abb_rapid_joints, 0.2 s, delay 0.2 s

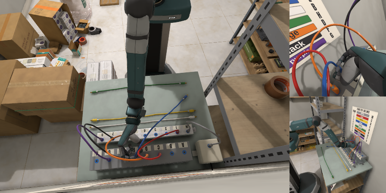R joints 7 71 79 -46 80, 832 -65 152, 82 49 -29, 51 -86 0, 0, tips 16 37 106, 19 54 109, 6 45 63. Torso joints 707. Base. Camera 884 -10 827, -44 -3 -90, -1 100 -3
MoveAbsJ [7.5,71.0,78.7,-46.4,79.8], vmax, fine, tool0;
g_MoveTo 0.0;
Set_thumb [15.6,37.1,106.1];
Set_index [18.7,54.3,108.5];
Set_middle [6.2,45.1,62.5];
Set_torso [707.4];
Set_base [0.0,0.0,0.0];

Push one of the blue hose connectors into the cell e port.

MoveAbsJ [7.7,71.3,79.4,-47.3,79.7], vmax, fine, tool0;
Set_thumb [18.2,44.1,103.0];
Set_index [20.0,47.4,104.4];
Set_middle [6.2,44.9,62.7];
